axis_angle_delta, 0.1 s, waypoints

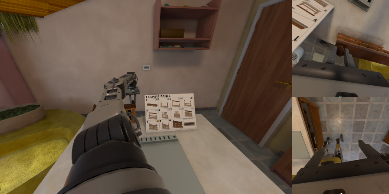R 321 -220 411, 0 0 -100, 0 -100 0, 110. L 197 780 219, 1 0 -100, -100 3 -1, 23. Base. Head 71 25. Camera 70 87 587, 29 86 -42, 95 -32 0

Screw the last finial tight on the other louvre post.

right position: 0.0 0.0 0.0
left position: 0.0 0.0 -0.1; rotation: -0.49 0.06 -0.87 0.1; gripper: 1.6
head: -1.0 0.0
